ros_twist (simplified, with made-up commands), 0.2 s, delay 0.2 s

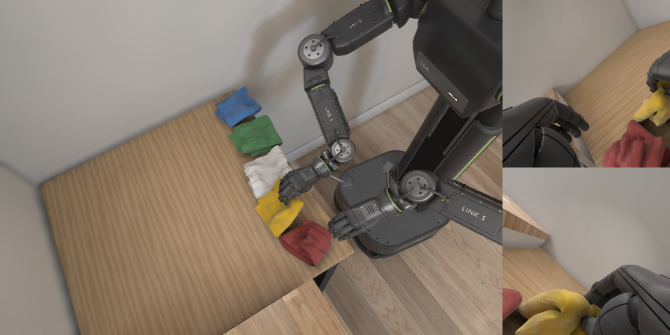R 590 66 896, 59 7 -81, 80 9 59, 0, tips 9 43 99, 19 49 105, 4 53 106, -11 46 103, -24 45 92. L 503 209 977, 24 -9 -97, -97 2 -24, 68, tips 12 1 105, 18 -79 105, 3 -80 105, -11 -80 102, -23 -80 90. Base. Camera 764 418 1802, -11 -48 -87, -92 38 -9

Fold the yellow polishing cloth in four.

right_twist: {linear: {x: -0.063, y: -0.004, z: -0.044}, angular: {x: 0.00, y: 0.00, z: 0.00}}
right_gripper: {position: 0.000}
right_thumb: {thumb_x: 0.000, thumb_y: 0.000, thumb_z: 0.000}
right_index: {index_x: 0.000, index_y: 0.000, index_z: 0.000}
right_middle: {middle_x: 0.000, middle_y: 0.000, middle_z: 0.000}
right_ring: {ring_x: 0.000, ring_y: 0.000, ring_z: 0.000}
right_little: {little_x: 0.000, little_y: 0.000, little_z: 0.000}
left_twist: {linear: {x: 0.000, y: 0.000, z: 0.000}, angular: {x: 0.00, y: 0.00, z: 0.00}}
left_gripper: {position: 0.068}
left_thumb: {thumb_x: 0.000, thumb_y: 0.000, thumb_z: 0.000}
left_index: {index_x: 0.000, index_y: 0.000, index_z: 0.000}
left_middle: {middle_x: 0.000, middle_y: 0.000, middle_z: 0.000}
left_ring: {ring_x: 0.000, ring_y: 0.000, ring_z: 0.000}
left_little: {little_x: 0.000, little_y: 0.000, little_z: 0.000}
cmd_vel: {linear: {x: 0.000, y: 0.000}, angular: {z: 0.00}}
